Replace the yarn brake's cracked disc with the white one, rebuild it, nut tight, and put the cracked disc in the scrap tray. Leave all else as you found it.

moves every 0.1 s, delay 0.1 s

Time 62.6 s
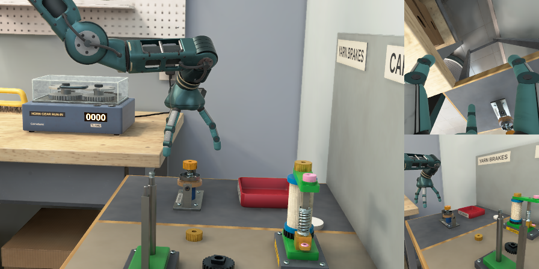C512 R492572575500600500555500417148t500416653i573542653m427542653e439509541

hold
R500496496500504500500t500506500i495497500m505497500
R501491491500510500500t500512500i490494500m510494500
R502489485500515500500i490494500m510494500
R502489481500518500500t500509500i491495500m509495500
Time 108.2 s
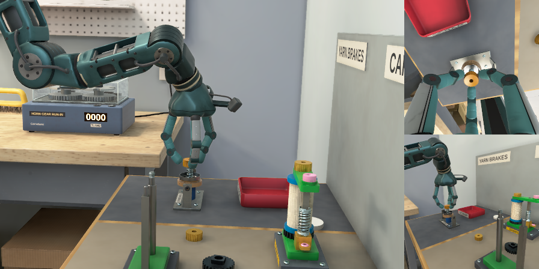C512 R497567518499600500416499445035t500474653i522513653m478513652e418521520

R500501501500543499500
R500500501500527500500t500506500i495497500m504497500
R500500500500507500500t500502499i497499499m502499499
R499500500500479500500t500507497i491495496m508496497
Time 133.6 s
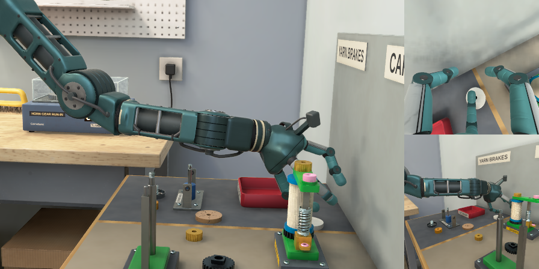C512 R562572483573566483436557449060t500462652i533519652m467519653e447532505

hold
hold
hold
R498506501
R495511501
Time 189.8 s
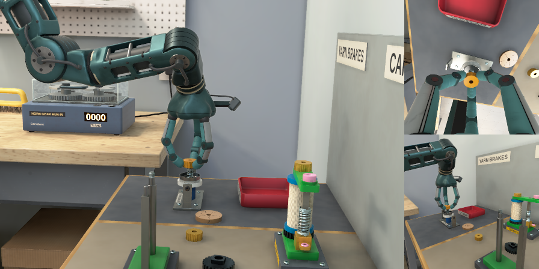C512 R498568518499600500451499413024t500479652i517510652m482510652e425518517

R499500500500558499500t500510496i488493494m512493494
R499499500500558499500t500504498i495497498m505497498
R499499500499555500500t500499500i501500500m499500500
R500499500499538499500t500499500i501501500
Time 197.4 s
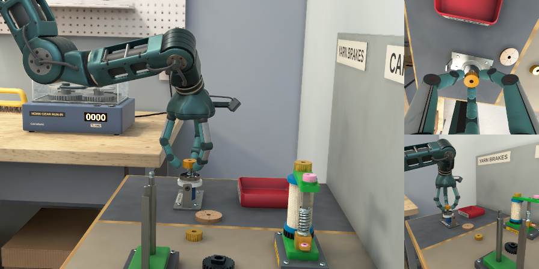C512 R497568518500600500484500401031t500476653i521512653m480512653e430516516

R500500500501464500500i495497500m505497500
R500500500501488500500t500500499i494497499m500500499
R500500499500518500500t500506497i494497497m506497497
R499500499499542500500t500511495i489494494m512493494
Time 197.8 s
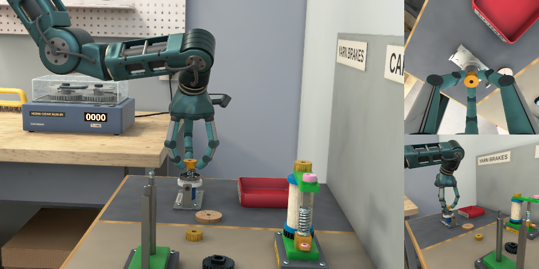C512 R498568518500600500507500400027t500478653i518510653m481511653e434513515

R499500500499554500500t500515494i486492492m517490492
R499500500500557500500i484491491m517490491
R499500500500558500500t500514494
R499500500500558499500t500511495i487493493m513492493
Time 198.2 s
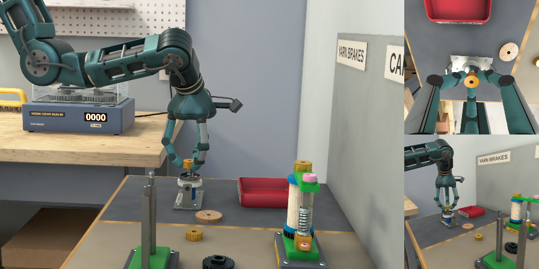C512 R498568518499600500435499424024t500479652i517510652m482510652e422520518

R499500500500558499500t500504498i495497498m505497498
R499499500500555499500t500499500i501500500m499500500
R500499500499538499500t500499500i501501500m499501500
R500500500499515499500t500499500i502501500m498501500
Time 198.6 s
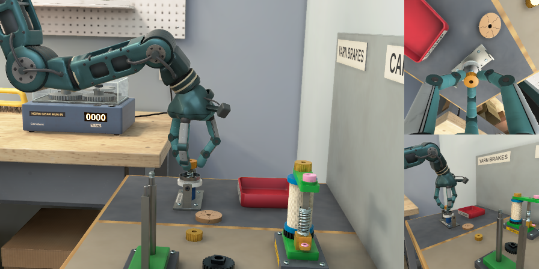C512 R497568518500600500401500485028t500478653i519511653m481511652e416523522

R500500500500484500500t500498500i502501500m498501500
R500500500500459500500t500497500i503502500m497502500
R500500499500446500500t500497500m498501500
R501500499500443500500
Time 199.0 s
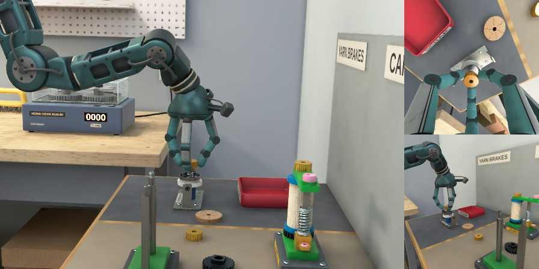C512 R497568518500600500417499444034t500475653i521512652m478513652e419522520

R501499500500442500500
R501499500500442500500t500503500i498499500m502499500
R501500500501442500500t500506500i496497500m504498500
R501500500501445500500
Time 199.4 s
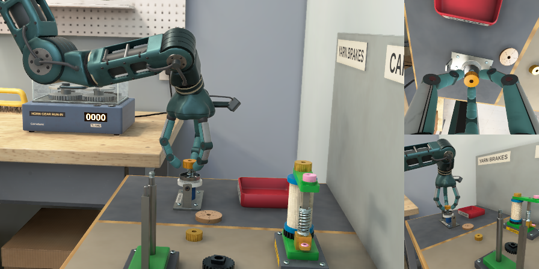C512 R497568518500600499484499401031t500476653i521512653m479512652e430516516

R500499500501464500500t500506500i495497500m504497500
R500499500500488500500t500501499i498499500m505497500
R500500499500518500500t500504498i496498498m504498498
R499500499499541500500t500509496i490494495m510494495
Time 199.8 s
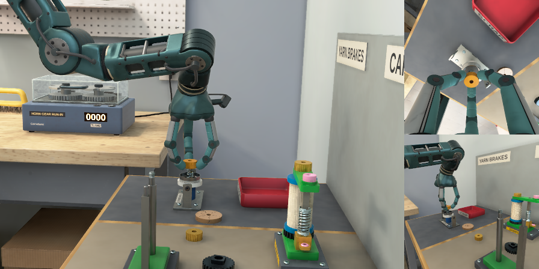C512 R498568518500600500507500400027t500478653i518511653m482511653e434513515

R499500500500554500500t500512495i488493493m512493493
R500500500500557500500i488493494
R500500500500558500500t500513495i486492493m513492493
R499499500500558500500t500511495i489493494m511493494
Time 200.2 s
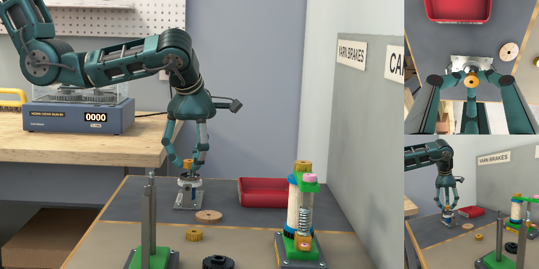C512 R497568518499600500434499425025t500479653i517510652m482510652e422520518

R499499500500557499500t500504498i496497498m505497498
R500500500499554499500t500499500i501500500m499500500
R500499500499537499500t500499500i501501500
R500499500500514499500t500498500i502501500m499501500
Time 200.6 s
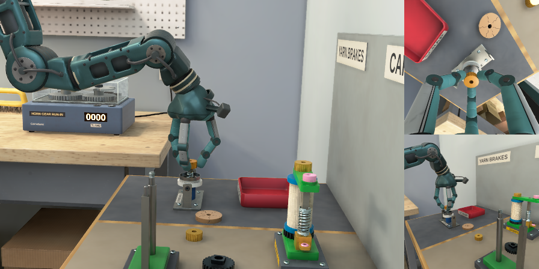C512 R497568518500600500401500485028t500477653i519511652m481511653e416523523

R500500500500484500500t500498500i502501500m498501500
R500501500500459501500t500496500i503502500m497502500
R500500499500446500500t500497500
R501500499500442500500
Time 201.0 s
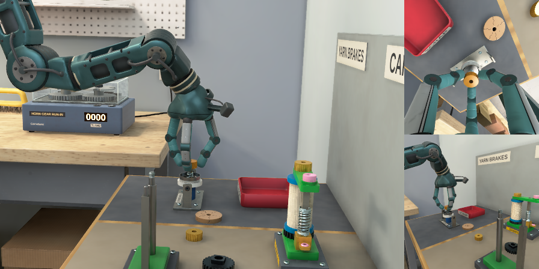C512 R497568518500600500417500444034t500474653i522512652m478512653e419522520

R500500500500442500500
R501499500501442500500t500503500i498499500m503498500
R501499500501442500500t500506500i496497500m505497500
R501500500500445500500
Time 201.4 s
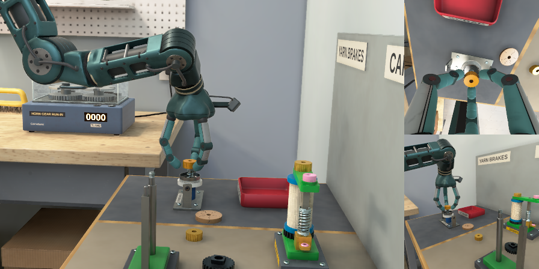C512 R497568518500600500484500401031t500476653i521512653m480512653e430516516

R500500501500463500500t500506500i496497500m505497500
Rt500501500i495497500m501499500
Rt500505498i495497498m506496497
Rt500510495i489493494m513493493
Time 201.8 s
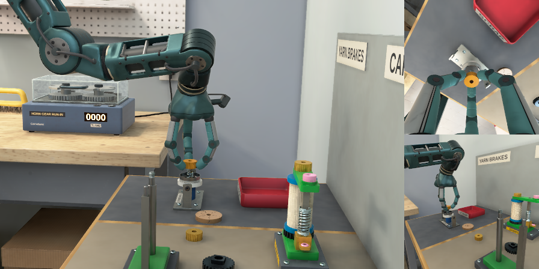C512 R497568518501600500517500401027t500478653i518511653m481511653e436512515

R500500500500502501500t500511495i488493493m514492493
R500500499500520500500
R500500499500542500500
R499499499500555500500t500511495i488493494m514492493
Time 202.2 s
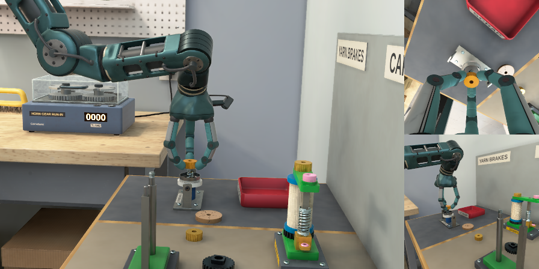C512 R497568518500600500490500401024t500479653i518510652m482510653e431515516

R499500500500558500500t500512495i486492493m515491492
R500500500499557499500t500514494i484491492m516491491
R500500500499557499500t500511495i487493493m514492493
R499500499500557499500t500504499i495497498m505497498
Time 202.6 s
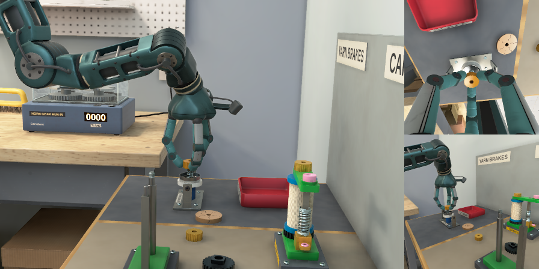C512 R497568518499600500421499439024t500479653i517510652m483510652e420521520

R500500500500555499500t500499500i501500500m499500500
R500500500500537500500t500499500i501501500
R500500500500514500500t500498500i502501500m499501500
R500500499500483500500t500497500i502501500m498501500
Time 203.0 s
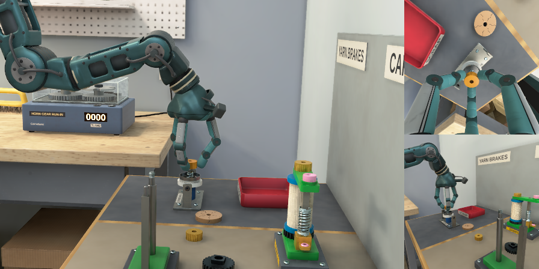C512 R497568518500600500401500487028t500477653i519511653m481511653e415523523

R500500500500459500500t500496500i503502500m497502500
R500500500500446500500
R500500500500443500500
R500500500500442500500
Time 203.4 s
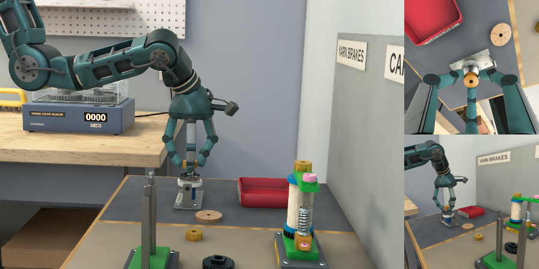C512 R497568518500600499430499429035t500473653i522513653m478513653e421521519

R501499500500442500500t500504500i498499500m503498500
R501499499501442500500t500507500i495497500m506497500
R501500500501445500500
R501500500501464500500t500504499i495497500m506497499
